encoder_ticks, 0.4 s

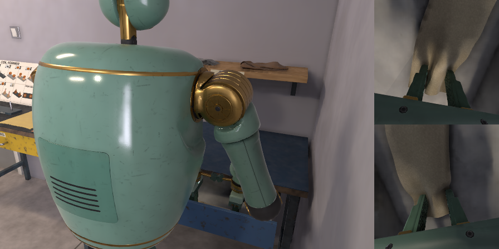R joints 15 22 -29 85 56 -98 -37, 393 -223 662, 0 6 -100, 100 3 0, 31. L joints 38 -6 -66 56 54 -87 -7, 391 -50 661, 0 -6 -100, -100 -3 0, 30. Torso joints 341. Base. Camera -516 -397 1390, 86 36 -36, 40 -92 2
2224,2293,1719,3014,2685,935,1622,31,2475,1980,1295,2684,2659,1055,1973,30,341,0,0,2048

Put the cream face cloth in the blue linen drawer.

2224,2293,1719,3009,2684,940,1619,43,2475,1981,1294,2684,2658,1057,1971,42,341,0,0,2048
